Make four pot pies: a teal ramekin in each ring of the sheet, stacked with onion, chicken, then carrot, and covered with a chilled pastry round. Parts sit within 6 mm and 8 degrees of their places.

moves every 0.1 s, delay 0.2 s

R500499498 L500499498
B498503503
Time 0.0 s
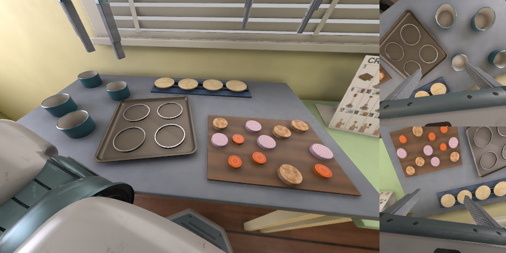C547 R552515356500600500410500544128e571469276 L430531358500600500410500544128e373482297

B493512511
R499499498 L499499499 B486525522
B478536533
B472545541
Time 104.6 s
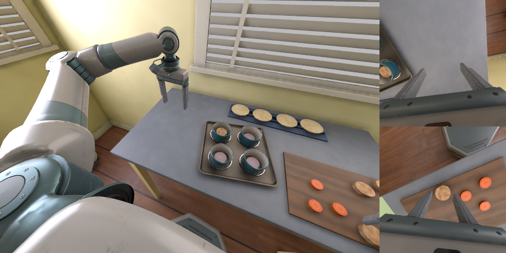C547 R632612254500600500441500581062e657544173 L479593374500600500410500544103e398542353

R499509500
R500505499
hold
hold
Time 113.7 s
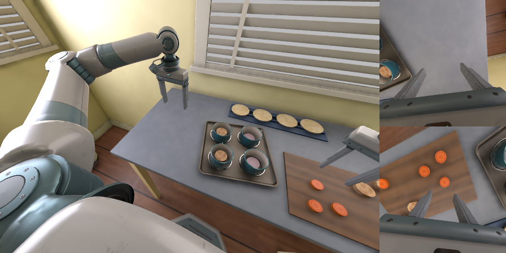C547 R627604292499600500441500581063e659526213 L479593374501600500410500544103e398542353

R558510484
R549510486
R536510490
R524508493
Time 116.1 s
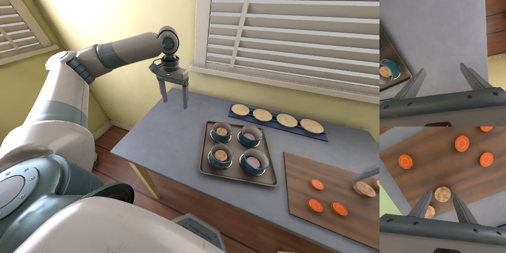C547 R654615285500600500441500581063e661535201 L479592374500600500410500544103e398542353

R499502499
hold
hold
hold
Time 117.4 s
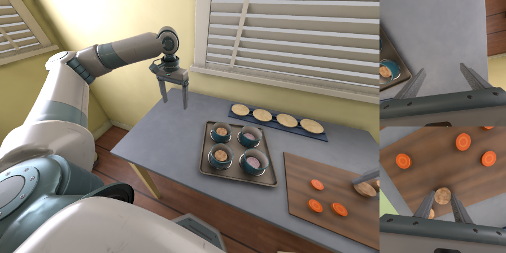C547 R654614286500600500441500581048e661533201 L479593374500600500410500544103e398542353

R470457519e497478522
R458470528500500500500e496477534
R450484533e494477544
R447495536
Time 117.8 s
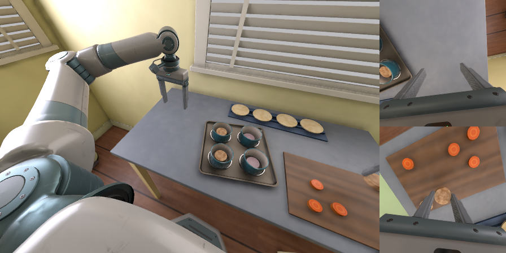C547 R647599290500600500441500581048e660527207 L479593374500600500410500544103e398542353

R445500536
R445501536
R444502536e486488555
R444502536e483488556
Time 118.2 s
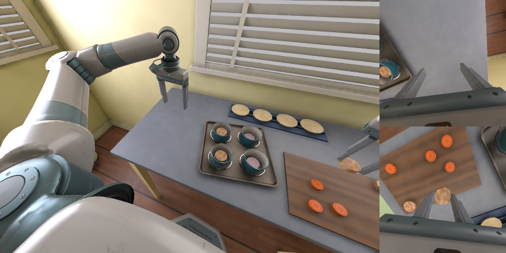C547 R629597302501600500441501581048e657521224 L479593374500600500410500544103e398542353

R445502536e480489557
R445502537e477491557
R445502537e474493557
R445502537e471495556
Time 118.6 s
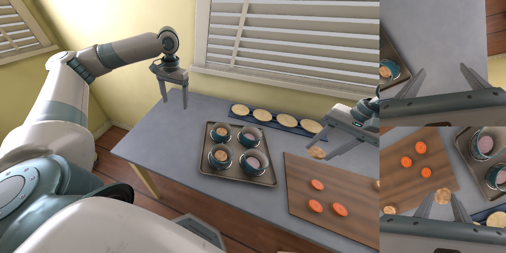C547 R610598314501600500441501581048e650517243 L479593373500600500410500544103e398542353

R445502536e469496554
R445502536e467499553
R445501536e464499552
R449502534e464502548
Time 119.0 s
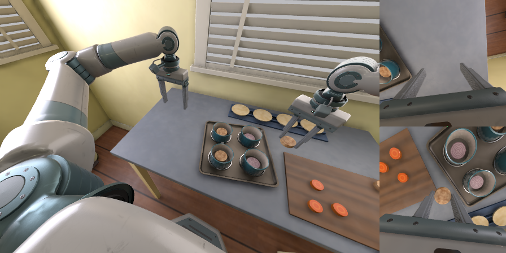C547 R591599327500600499441501581048e639515262 L479593373500600500410500544103e398542353

R455504530e466502541
R464505523
R475505516
R485505509
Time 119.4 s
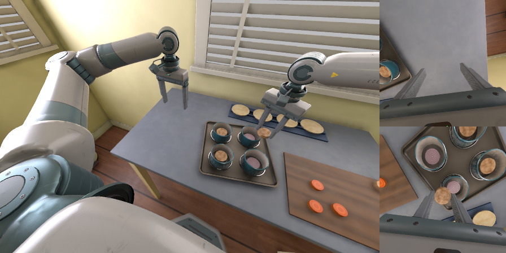C547 R574601338500600499441501581048e627515277 L479593373500600500410500544103e398542352

hold
hold
hold
hold
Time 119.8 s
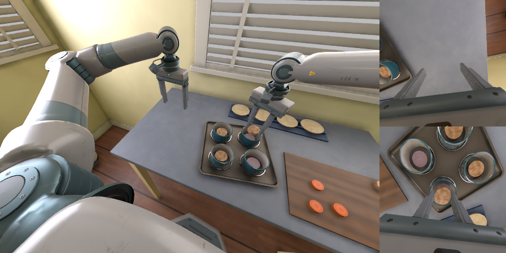C547 R569602342500600500441500581048e624516280 L479593373501600500410500544103e398542352

hold
hold
R502499498
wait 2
R501499498
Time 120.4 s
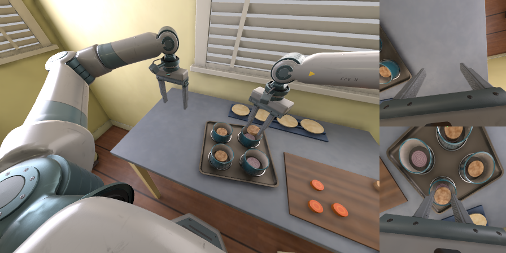C547 R569602342500600500441500581048e624516280 L479593373501600500410501544103e398542352

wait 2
R500505498
R499511499
R499518499
R500520499
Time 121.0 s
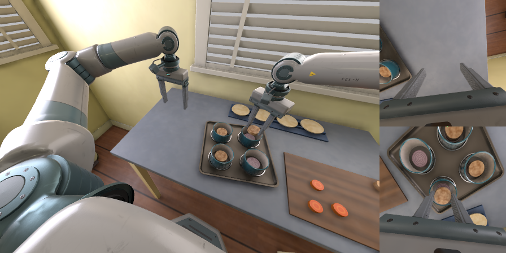C547 R569603342500600500441500581048e625517280 L479593373501600500410501544103e398542352

R500519499
R500516498
R500510498
R501506498
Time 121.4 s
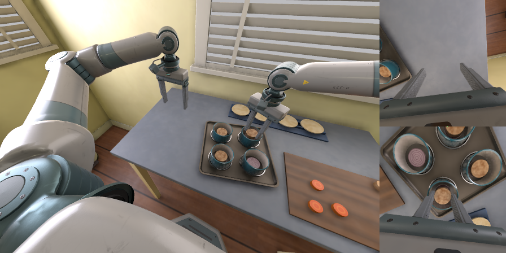C547 R569609342500600500441500581048e625520281 L479593373501600500410501544103e398542352

hold
R501501499500500500505
hold
R500500499500500500497
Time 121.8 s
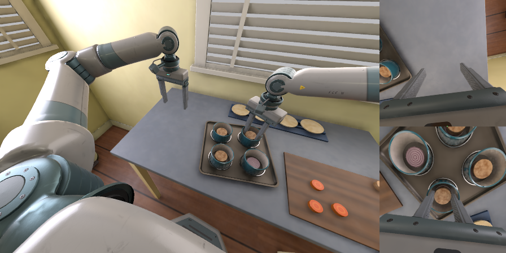C547 R569612342500600500441500581052e625522282 L479593373501600500410501544103e398542352

hold
hold
hold
R500487499
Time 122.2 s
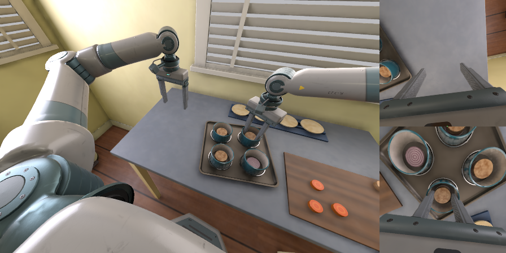C547 R569613342500600500441500581050e625522282 L479593373501600500410501544103e398542352

R501474498
R503457497e500477491
R508447494e502472486
R521447488e511473476
R535455480500501500512e522480466
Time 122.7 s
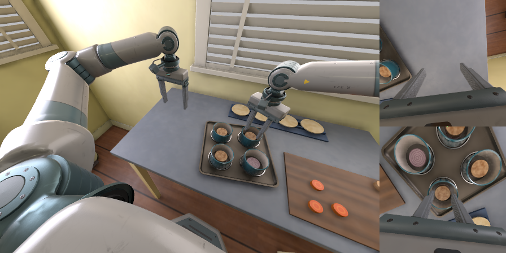C547 R569606342500600500441500581050e625518280 L479593373501600500410501544103e398542352

R549475472e532493459
R558492468e537503455
R561506465e538511454
R562511465e536513452
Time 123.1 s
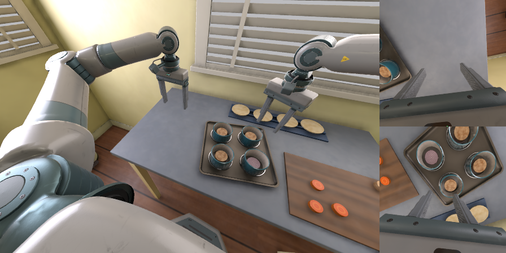C547 R582590335500600501442500581062e635510266 L479593373501600500410501544103e398542353

R562513465e533516452
R561512465e530517452
R562512465e527518452
R562512465e524518452
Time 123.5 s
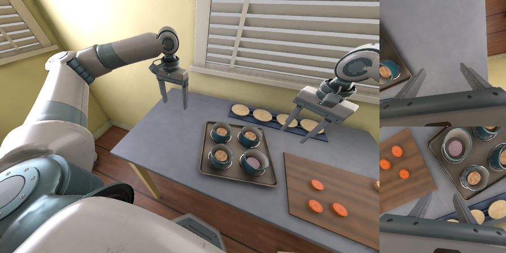C547 R603594324500600500442500581062e647515248 L479593373501600500410501544103e398542353

R562513465500500500500e521518452
R562513465e518518453
R561513465e515518455
R561512465e512517457
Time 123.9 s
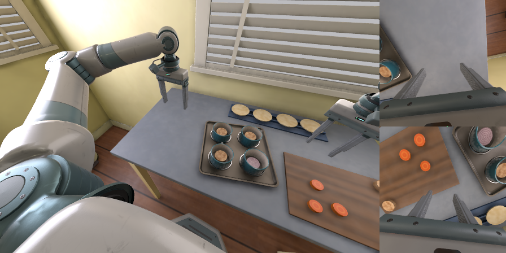C547 R625598313499600500442499581062e655521231 L479593373501600500410501544103e398542353

R561512465
R562512465
R561512466
R560513466
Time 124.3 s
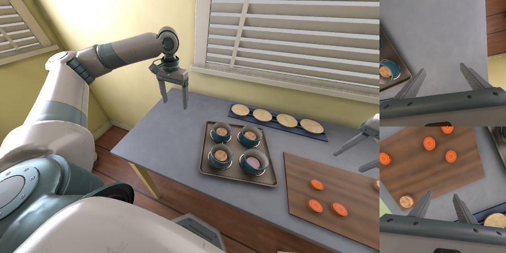C547 R646603301499600501442499581062e659528215 L479593373501600500410500544103e398542353

R554513469e502510475
R546512473e501507481
R533510481e501507489
R522509488e501506495
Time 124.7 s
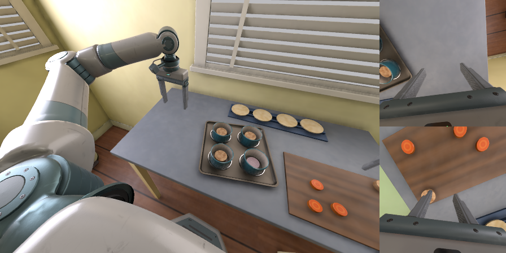C547 R666607291499600500442499581062e661532205 L479593374500600500410500544103e398542353

R511506493
hold
hold
hold
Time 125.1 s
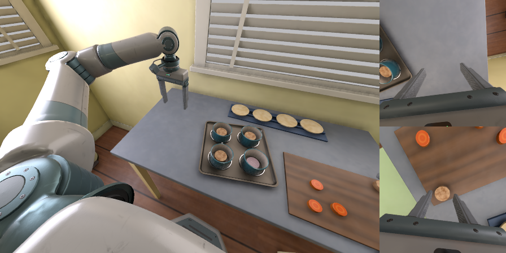C547 R674611287499600500442499581062e661534202 L479593374500600500410500544103e398542353

hold
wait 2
R498498501
hold
hold
